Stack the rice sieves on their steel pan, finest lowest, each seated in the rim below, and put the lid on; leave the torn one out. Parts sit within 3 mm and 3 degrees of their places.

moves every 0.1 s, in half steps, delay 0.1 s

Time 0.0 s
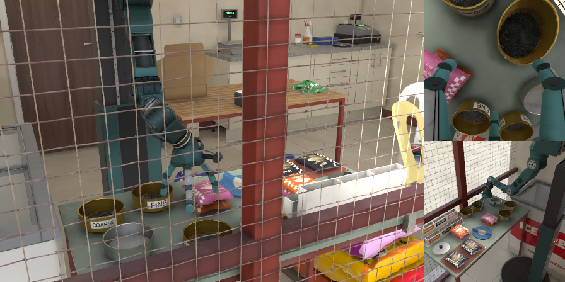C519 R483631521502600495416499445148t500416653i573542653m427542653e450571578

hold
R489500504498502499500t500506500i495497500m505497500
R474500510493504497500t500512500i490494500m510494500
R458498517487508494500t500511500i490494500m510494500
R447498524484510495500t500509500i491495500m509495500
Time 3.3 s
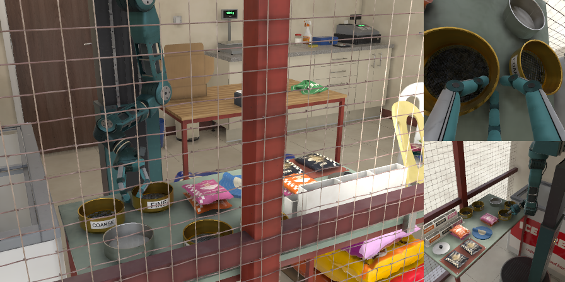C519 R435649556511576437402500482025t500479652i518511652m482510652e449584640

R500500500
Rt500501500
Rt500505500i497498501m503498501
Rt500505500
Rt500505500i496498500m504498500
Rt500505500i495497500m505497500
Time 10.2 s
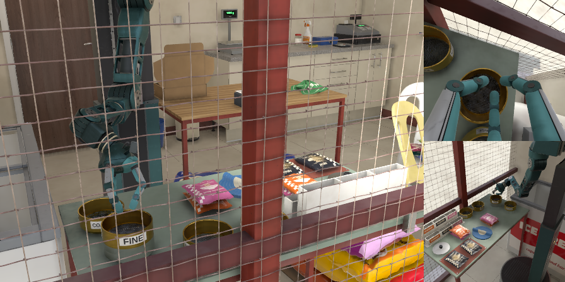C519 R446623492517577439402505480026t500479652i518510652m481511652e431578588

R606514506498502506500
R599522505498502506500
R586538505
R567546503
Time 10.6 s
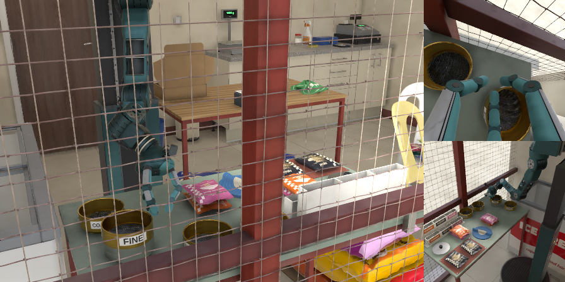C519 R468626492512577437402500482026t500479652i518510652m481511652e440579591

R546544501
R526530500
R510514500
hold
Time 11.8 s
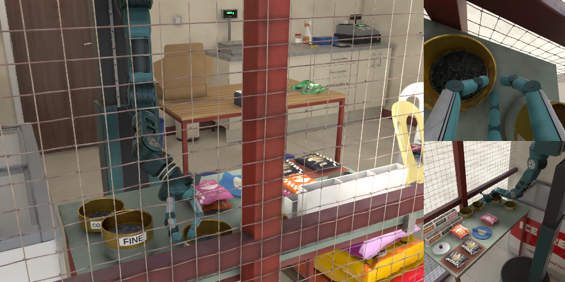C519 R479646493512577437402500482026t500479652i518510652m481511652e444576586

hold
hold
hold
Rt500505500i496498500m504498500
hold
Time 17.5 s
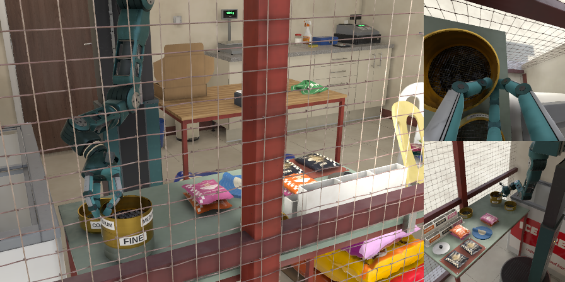C519 R427631498507577437400507498004t500486652i507504652m492505652e427580596

Rt500494500i507504500m494504500
Rt500496501i507504501m494503501
Rt500500501
R500498500t500498501i505503501m495503501
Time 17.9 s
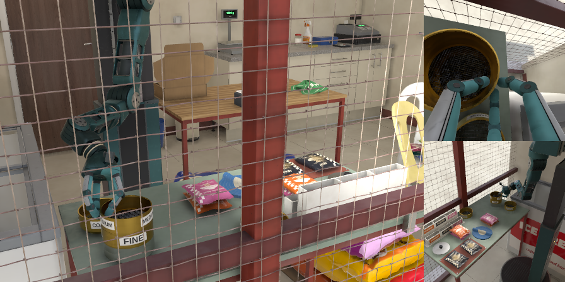C519 R427631498507577437400507498018t500480652i514508652m486508652e427580596

R500480500t500498500
R500460500
R495440506i502501500
R486436517499504502500
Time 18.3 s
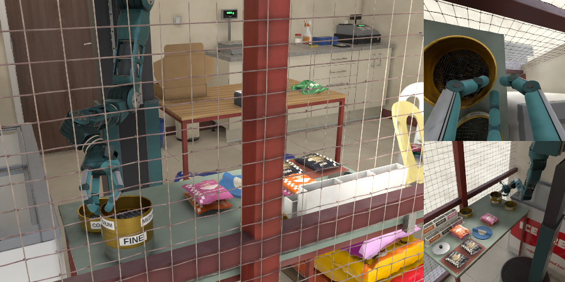C519 R427626498507577437400507498025t500479652i518510652m482510653e428580596

R466466539500508503500
R450506562499512504500
R442532574499516504500
R446538580501516506500
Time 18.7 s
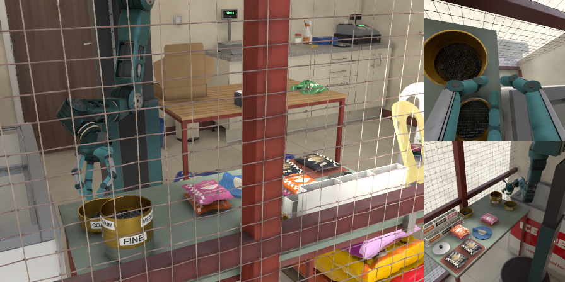C519 R419621507501577436400505504026t500479652i518511652m482510653e428583603

R450540581501516506500
R453542580501516506500
R458540577501514506500
R462536569501510506500
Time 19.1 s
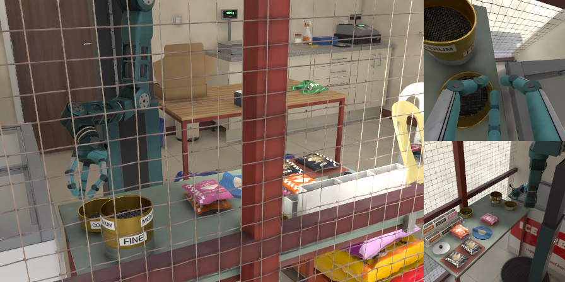C519 R409629523491577436401502515026t500479652i519511652m482510653e432585616

R467530553
R474524538
R486514520
hold
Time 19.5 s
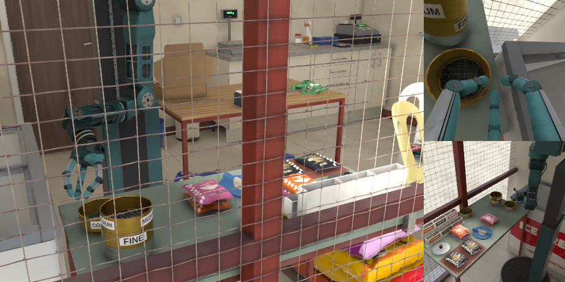C519 R402635534488576437402500518026t500479652i519511652m482510653e436586622

R500500500
hold
R500502500
R500516500
R500534500
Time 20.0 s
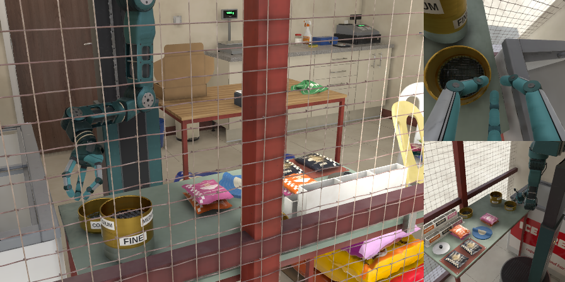C519 R402635534488577437402500518026t500479652i519511652m482510653e436586623

R501546498
R501550498
R501548498
R500540500
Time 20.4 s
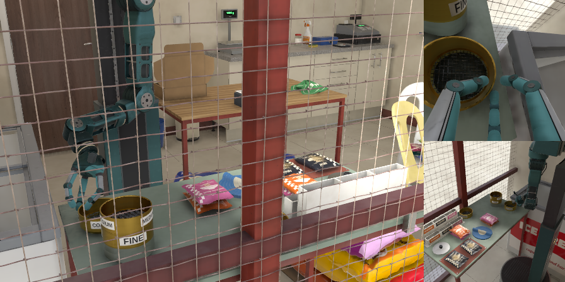C519 R402645534488577437402500518026t500479652i519511652m482510653e435586622

R500524500
hold
hold
hold
Rt500505500i496498500m505497500
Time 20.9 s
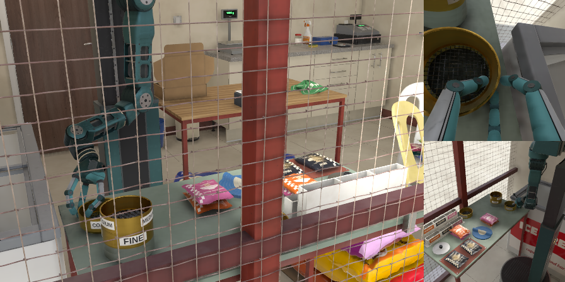C519 R402649534488577437402500518026t500479652i519511652m482510653e434586621

hold
Rt500505500i496498500m505497500
Rt500505500i496497500m505497500
Rt500505500i496498500m505497500
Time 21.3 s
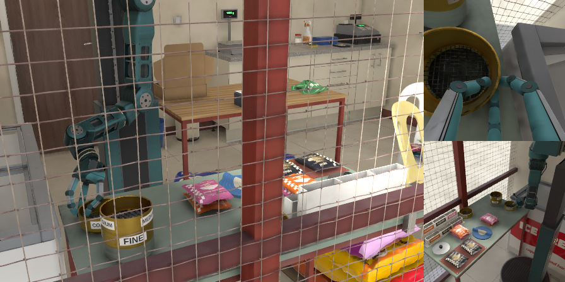C519 R402649534488577437402500518016t500484652i515509652m487508653e434586621

Rt500505500i496497500m505497500
Rt500505500i495497500m505497499
Rt500499500m502499499
Ri495497500
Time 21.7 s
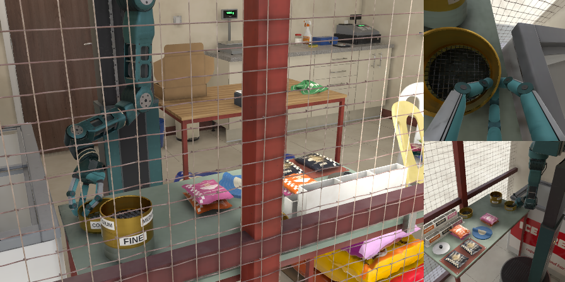C519 R402649534488577437402500518006t500488653i510506653m491505653e434586621

Rt500502499i499499499m503499499
Rt500512495i490494493m512493493
Rt500520490i481489486m521487486
Rt500525485i475485480m527484478
Ri477486481m525485479
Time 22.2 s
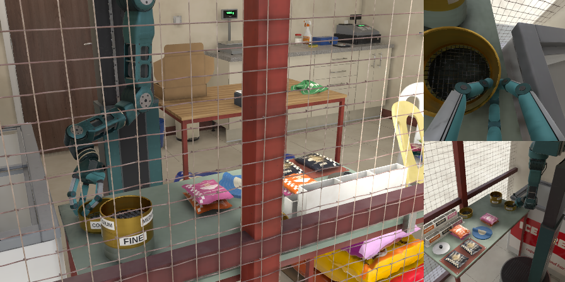C519 R402649534488577437402500518000t500489652i506504651m494504652e434586621

R500486500i478487482m525485480
R500464500t500523486i478487482m524485480
R500436500m524485480
R500410500i477487482
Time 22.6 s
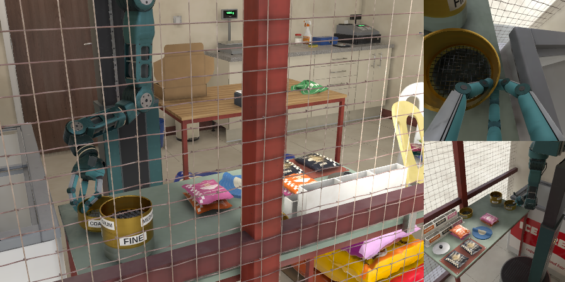C519 R402645534488577437402499518000t500489653i505503650m494504652e435586621

R500392500i477487481m526485479
R500386500
R505388491500498497500
R513394472500494497500
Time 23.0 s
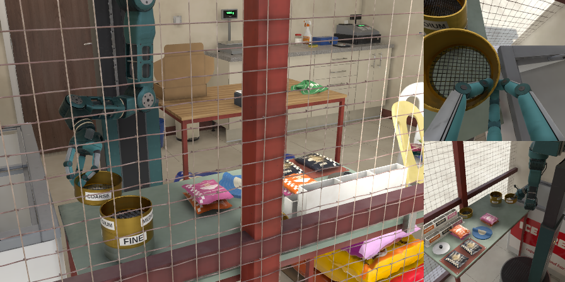C519 R402623534488577437402499518000t500489653i505503650m494504652e436586623

R525416443500490497500
R538448418498484496500
R551478402499482494500
R559494401499480494500
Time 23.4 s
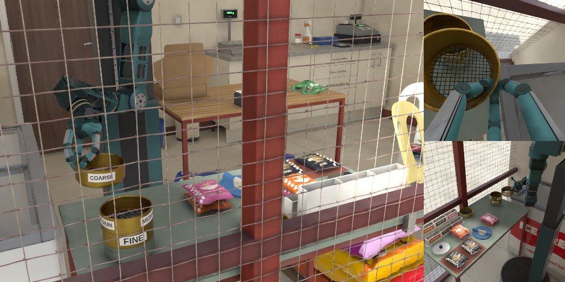C519 R409608521495577436401501510000t500489653i505503650m494504652e430585614

R564502405498480496500
R565508414498482496500
R556512427498484496500
R547514445498488496500
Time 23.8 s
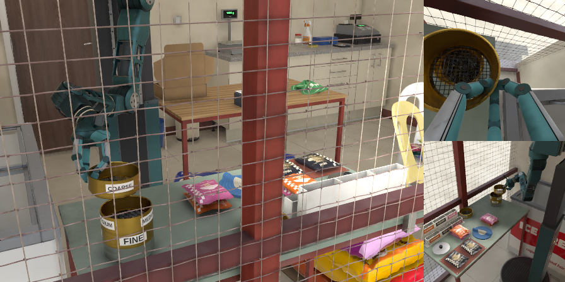C519 R422609502505577437400504498000t500489653i505503650m494504652e426581599

R530512465500492497500
hold
R501500498
R500500503498500499500
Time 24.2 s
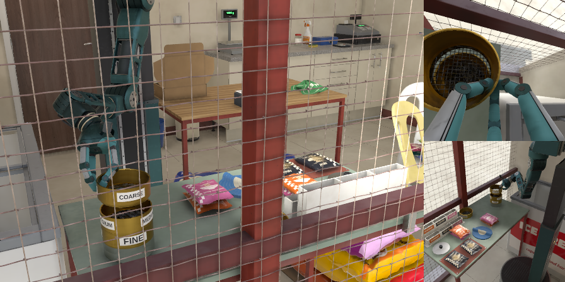C519 R427611496509577437400505493000t500489653i505503650m494504652e426579592

hold
hold
R497516503501500496500
R498534506501500493500
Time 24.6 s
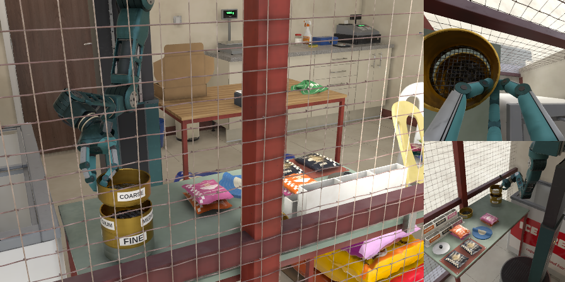C519 R427611496509577436400505493000t500489653i505503650m494504652e426579593

R497538507
R499528504501500496500
R500524503
R500522500
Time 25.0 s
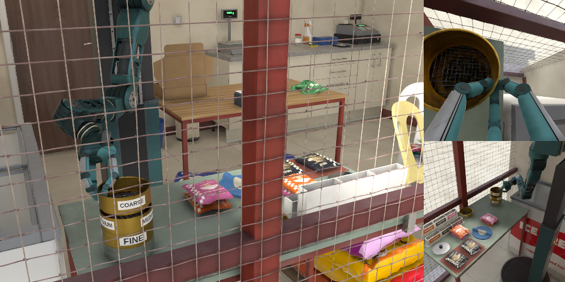C519 R427618497512577437401509493000t500489653i505503650m494504652e426579594

R500514500
R500504500
hold
hold
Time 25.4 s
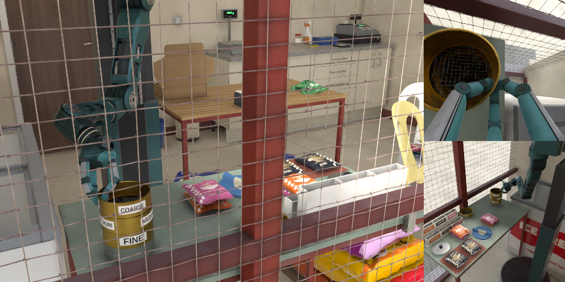C519 R427621497512577437401509493000t500489653i505503650m494504652e426579594

Rt500518490i482490487m520488485
R500500500500500500500t500506497i494496496m507496496
Rt500499500i501500500m499500500
Rt500499500
Rt500499500i501501500m499501500
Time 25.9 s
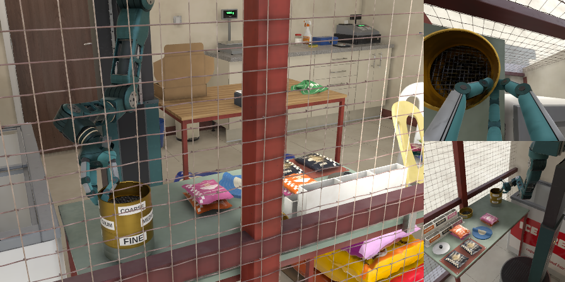C519 R427621497512577437401509493003t500487653i506504651m493504652e426579594

Rt500499499i502501499m498501499
Rt500495499i505503500m494503500
Rt500494499i506504501m493504500
Rt500496500i506504502
Rt500499500
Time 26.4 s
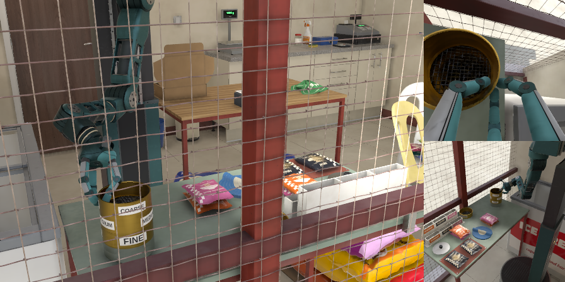C519 R427621497512577437401509493015t500481652i512507651m487508652e426579594

R500496500t500499500i505503501m496502501
R500476500t500495500i507504500m494504500
R500450500m494503500
R503422500
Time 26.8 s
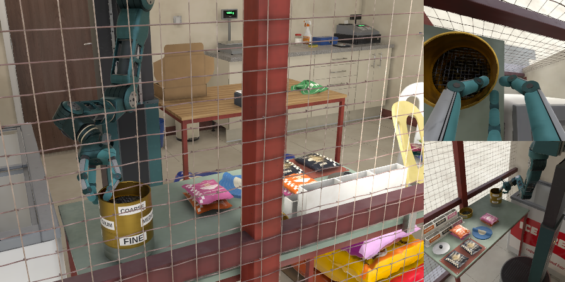C519 R427618497512577437401509493026t500478652i518510652m482510652e426579594

R510408498t500498500i503501500
R544422487504500498500t500498500i503502500m498501500
R580450477509498495500t500498500
R605472472511498493500
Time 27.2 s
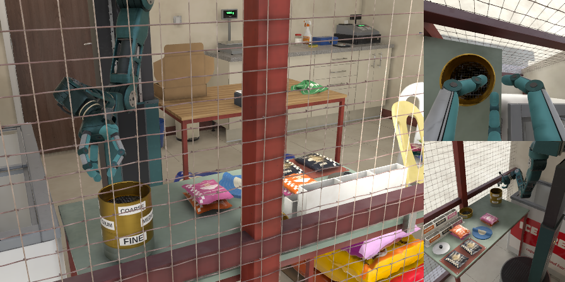C519 R432602496512578439401510493033t500475652i522513652m479512652e426578591

R614484474511498493500
R616488481511498493500
R615488488511498493500
R614488492511498493500
